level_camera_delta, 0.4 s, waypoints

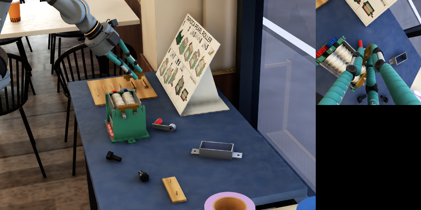R -103 670 1662, 58 79 18, 76 -61 22, 20. Base. Camera 880, -2 43 90, 100 4 0

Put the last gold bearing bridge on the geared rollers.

R454532552500503500495 B500500500
